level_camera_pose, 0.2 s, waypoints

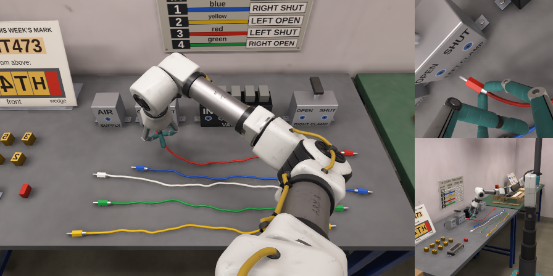R -160 684 571, -13 92 37, 29 39 -87, 35, tips 0 53 154, 9 2 200, -8 3 200. Base. Camera 1594, -1 78 63, 100 2 0
R460671393487592537529539413035t500500500i500500500m500500500 B500500500

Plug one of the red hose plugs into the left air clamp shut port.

R465674396499592539503539408019i488499496m512499496
